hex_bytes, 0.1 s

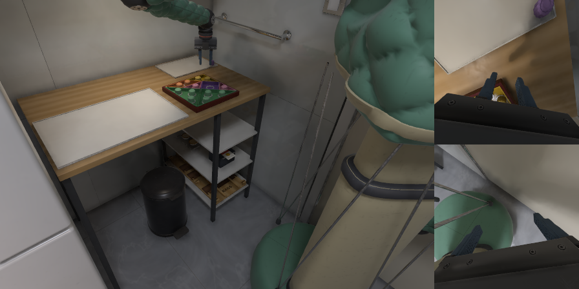R 764 956 635, -1 92 40, 100 1 -1, 110. L -42 483 1307, 1 100 -1, 100 -1 4, 40. Base. Camera 1405, 2 62 79, 100 -4 0

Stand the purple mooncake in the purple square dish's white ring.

800800800800800800000942853805800800800A1F800800800
